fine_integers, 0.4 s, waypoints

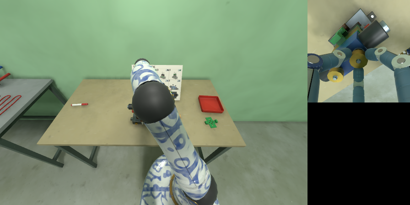R 498 207 205, 0 0 -100, -95 -31 0, 26, tips 0 -21 146, 17 10 146, -20 11 146. Base. Head 0 48. Camera 19 151 732, 67 0 -74, 0 -100 0
49840,20664,20507,-25361,18481,-37,2587,0,-2087,14629,1675,1020,14650,-1951,1085,14630,0,0,0,15,8387

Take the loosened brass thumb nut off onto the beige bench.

49834,20712,20543,-30543,7068,-70,815,0,-889,14198,406,175,13931,-570,416,14024,6,15,1,18,8387
